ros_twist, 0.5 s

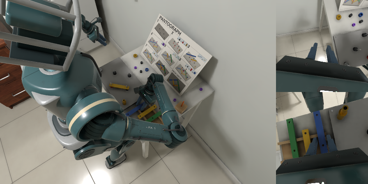R 289 -117 21, -50 0 -87, 0 100 0, 32. L 344 370 113, 46 -20 -86, -41 -91 -1, 31. Base. Camera 59 -480 928, 26 43 -87, 82 -57 -4

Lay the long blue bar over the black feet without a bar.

right_twist: {linear: {x: 0.001, y: 0.000, z: -0.001}, angular: {x: 0.00, y: 0.00, z: 0.00}}
right_gripper: {position: 0.015}
left_twist: {linear: {x: 0.000, y: 0.000, z: 0.000}, angular: {x: 0.00, y: 0.00, z: 0.00}}
left_gripper: {position: 0.031}
cmd_vel: {linear: {x: 0.000, y: 0.000}, angular: {z: 0.000}}
